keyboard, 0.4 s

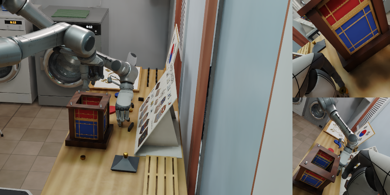R -178 540 1265, 0 100 0, 26 0 97, 26, tips 15 21 122, 17 80 123, 7 47 80, -11 43 71. L -81 824 1537, 0 100 0, 8 0 100, 5, tips 16 -36 134, 17 -67 135, 7 -47 80, -11 -44 71. Base. Camera 842, 2 41 91, 100 -4 0

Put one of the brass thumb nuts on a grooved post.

L> a3 r64 s3 q7 x5 thumb 3 -23 -13 index 4 22 -13 middle 0 0 -5 ring 0 0 -5
